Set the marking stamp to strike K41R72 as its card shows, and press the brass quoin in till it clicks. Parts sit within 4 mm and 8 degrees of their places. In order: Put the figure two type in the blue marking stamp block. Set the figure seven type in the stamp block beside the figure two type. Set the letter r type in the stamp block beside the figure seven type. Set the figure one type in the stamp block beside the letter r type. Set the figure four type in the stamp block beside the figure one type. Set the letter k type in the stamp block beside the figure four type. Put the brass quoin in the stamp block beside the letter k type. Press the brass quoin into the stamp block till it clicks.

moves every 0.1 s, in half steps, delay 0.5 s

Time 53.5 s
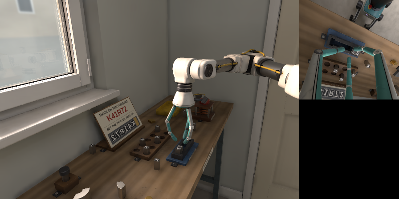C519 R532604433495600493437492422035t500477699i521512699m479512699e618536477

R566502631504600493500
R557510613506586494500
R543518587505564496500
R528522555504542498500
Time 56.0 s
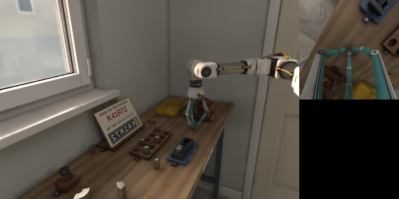C519 R556614484500600500407500538020t500485699i515508700m485508700e648540475

Rt500510496i485492495m515492495
hold
hold
R502484497
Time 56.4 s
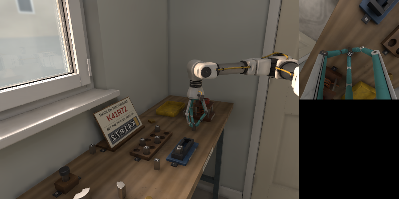C519 R556614484500600500407500538019t500489700i516509700m484509700e648541475

R502470497i486494495
R501442496
R499422494500498500500
R492416483500488500500
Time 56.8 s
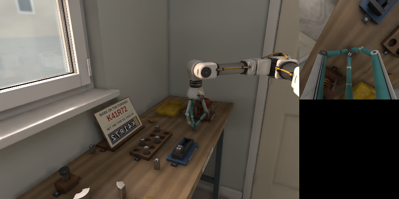C519 R556614484500600500407500538015t500490698i514507699m486507699e648541475

R486428464501474498500e481478504
R473450436501452498500
R461472411501430498500
R450486387501410498500
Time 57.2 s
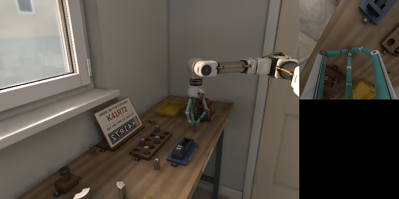C519 R556611484500600500407500538015t500490698i514507699m486507699e648540475

R443494370499396497500
R438496359498390499500e418486507
R437496357498388499500
R439498361498390499500t500507498i485494495m515494495
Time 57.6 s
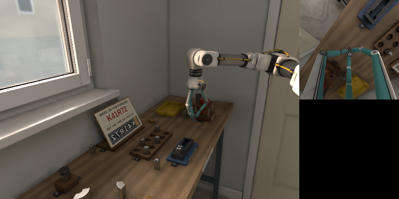C519 R554600479500600501404500527015t500490698i514507699m486507699e645537476

R444500368500396500500
R452512388500412500500
R463522412500430500500
R477528444498456499500
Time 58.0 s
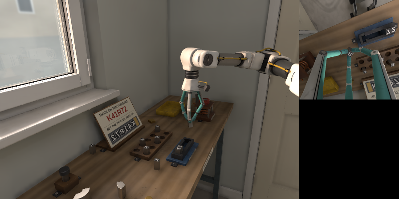C519 R546598461501600501403501475015t500490698i514507699m486507699e634535477

R488528468498476499500e479508498
R497518483
R500510493499496502500
hold
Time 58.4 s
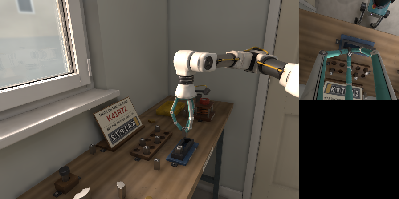C519 R536599440501600502433502426015t500490698i514507699m486507699e618533477

hold
hold
hold
R501498496498498503500
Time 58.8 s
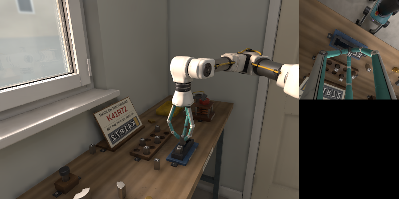C519 R533604433501600501449502414015t500490698i514507699m486507699e612535477

R501502496494498506500
R500508493490498508500
R500512493490498508500
R501518496
R501522496
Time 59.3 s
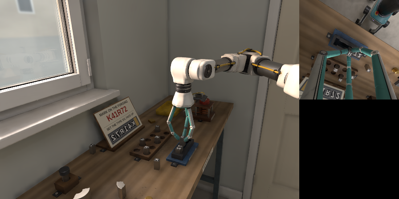C519 R533604433500600501449501414015t500490698i514507699m486507699e613535477

R499526494
R498526492t500504499i488496496m512496496
R497518491t500501500i496498499m504499499
R497510491t500499500i501500500m499500500
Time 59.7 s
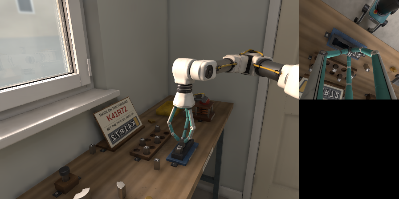C519 R533606432497600497450496413015t500490698i514507699m486507699e616536477

Ri501501500m499501500
Rt500498500i501501500m499501500
Rt500498500i502502500m498501500
Rt500492500i505503500m496503500
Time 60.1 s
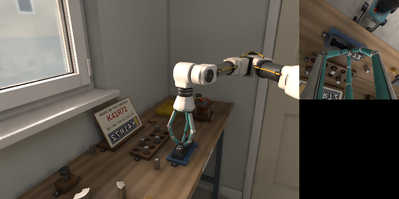C519 R533610432496600495451494413015t500490699i514507699m486507699e617538477

Rt500492500i504503500m496503500
Rt500493500i502502500m498502500
Ri499500500
Ri499500500
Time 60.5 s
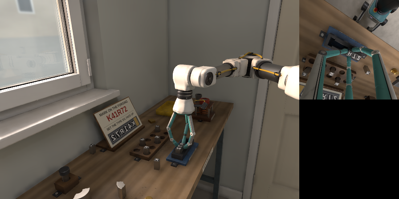C519 R532611431496600496451494413019t500488699i516508699m484508700e616539477

R501490498t500497501i502501500m498501500
R501478498
R491464496502504501500
R473452497503512502500t500499500
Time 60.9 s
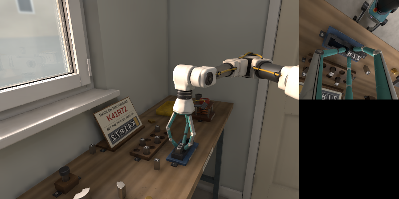C519 R532611431496600495451494413032t500478699i520511700m480511700e616539477

R445454496508526503500
R408468496511544505500e421476485
R377484497514560507500
R352492497517572511500
R338496497517578514500
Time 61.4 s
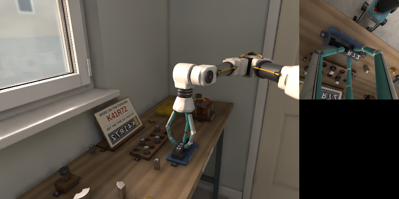C519 R532609431496600496450494413036t500476700i522512700m478512700e616538477

R331498497518580519500
R329500496517582521500
R328500498517582526500e365504424
R328500498515582527500e369506415
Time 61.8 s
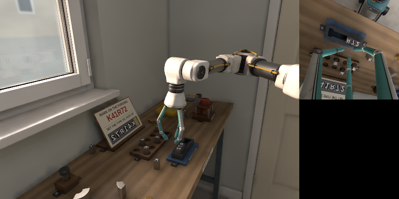C519 R520604432494600501435497424037t500475700i522512700m478512700e604535475

R328498498515580532500e378504406
R330498499515578534500
R332498498514576536500
R344504499512570537500
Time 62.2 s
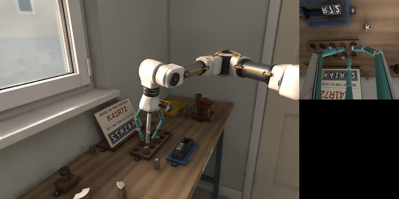C519 R493603433489598514409496459037t500475700i522512700m478512700e581534466

R364514498511560534500
R399520500508546527500
R435526500505530521500
R466522501
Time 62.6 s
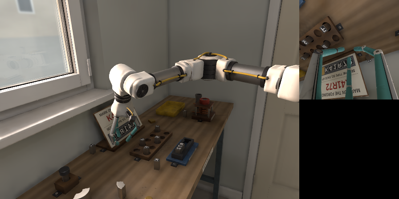C519 R465603434485595528401484501037t500475700i522512700m478512700e560535451

R486514500
R496506499502502504500
hold
hold
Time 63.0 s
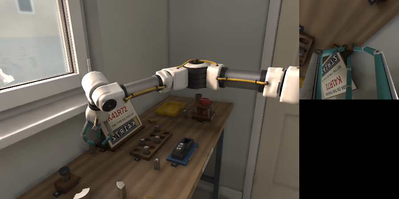C519 R442605434481590539412467533037t500475700i522512700m478512700e545539433

R502498497500500500500
hold
R501500498
R499506502
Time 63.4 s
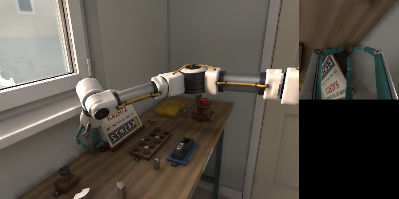C519 R438608435479588542416462539037t500475700i522512700m478512700e542542429

R496516507500498500500
R495524511e496510495
R493530514500498500500
R493532514t500503500i497499500m503499500
R494526513500498500500t500506500i495498500m505498500
R494520508m505498500
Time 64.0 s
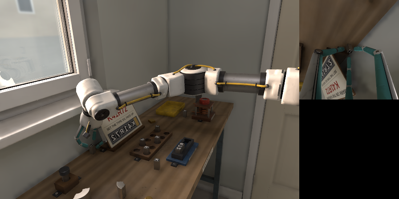C519 R437608435479588542416461539037t500475700i522512700m478512700e542542429

Rt500506500i496497500m504497500
Rt500506500i496497500m504497500
Rt500506500i496497500m504497500
Rt500506500i499500500m501500500
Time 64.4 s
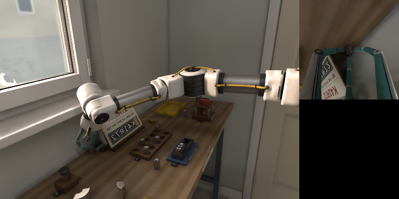C519 R436613437479588542416462538036t500476700i521512700m479512700e542544428

Rt500504498i495497498m506497498
Rt500506497i489494496m512494495
Rt500508496i484491494m517491493
Ri485493494
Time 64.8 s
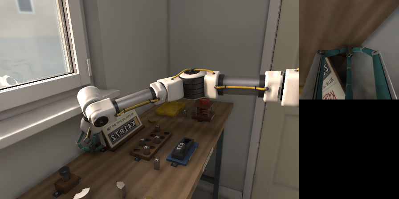C519 R435616439478588541416462538022t500484700i516509700m484509700e542545427

Rm515493495
Ri485494495
Rm515494495
hold
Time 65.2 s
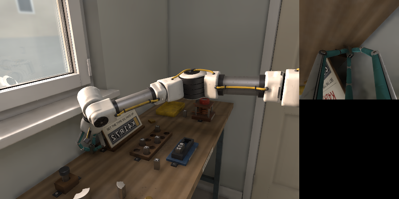C519 R435616439478588541416462538018t500488699i515508699m485508700e542545427

hold
R508486496
R514474490i484495494m515494495
R526448483
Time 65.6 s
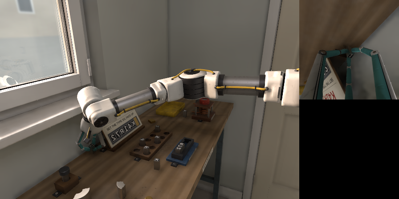C519 R435616439478588541416462538016t500489698i514507699m486507699e541545427

R536428478500498500500
R547414476498496499500e529454543
R559416477497492498500e533452551
R576434484496482492500m516495495e547462566
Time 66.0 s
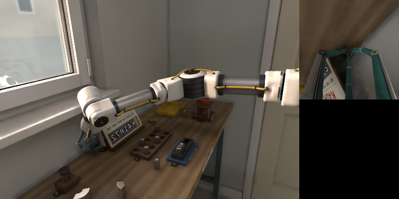C519 R436615438478588541416462538016t500489698i514507699m486507699e542545428

R592456492493468488500e569472585
R619474503491452484500e597480606
R641486508490438483500
R659490510490428483500
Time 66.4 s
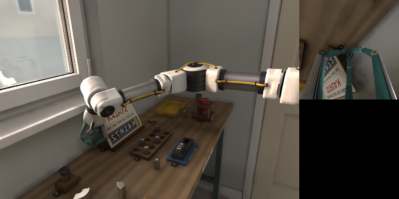C519 R441605436478589541415462537016t500489698i514508699m486507699e545541433

R667494509488422485500
R671496511488420485500t500505499i484496495
R672496509489418488500e678506590
R672498509490418493500e683508575
